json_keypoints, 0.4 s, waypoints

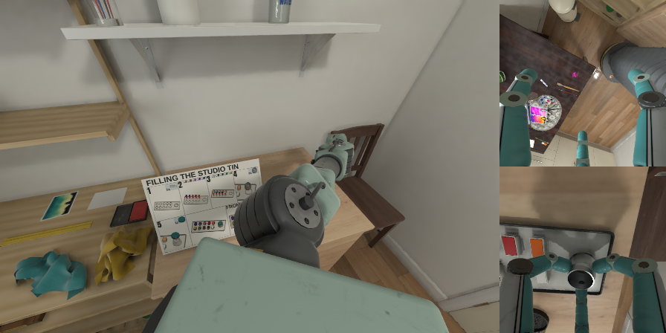R -155 -795 23, 1 -3 -100, -100 -2 -1, 34, tips 0 -26 131, 21 12 130, -23 11 131. L 398 394 464, 0 0 -100, 0 -100 0, 142, tips 0 82 147, 71 -41 147, -71 -41 147. Base. Head -74 42. Camera 45 -76 684, 20 -72 -67, -96 -27 0
{"right": {"points": [-156.8, -791.3, 142.5, -128.5, -794.2, 22.9, -182.2, -795.3, 22.3], "thumb": [0.0, -25.8, 130.8], "index": [20.7, 11.9, 129.9], "middle": [-22.5, 10.7, 130.6]}, "left": {"points": [398.4, 394.5, 584.2, 398.2, 312.9, 464.6, 398.2, 475.0, 463.9], "thumb": [0.0, 82.0, 146.6], "index": [71.1, -41.0, 146.5], "middle": [-71.1, -41.0, 146.5]}, "base": [0.0, 0.0, 0.000], "head": [-1.300, 0.734]}

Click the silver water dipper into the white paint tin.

{"right": {"points": [-157.0, -792.3, 150.0, -136.2, -794.0, 30.2, -175.5, -794.6, 29.9], "thumb": [0.0, -22.3, 130.3], "index": [17.3, 9.8, 129.8], "middle": [-17.0, 9.8, 129.7]}, "left": {"points": [397.5, 390.0, 586.0, 397.4, 308.8, 466.1, 397.5, 470.9, 465.9]}, "base": [-0.5, -0.3, 0.000]}
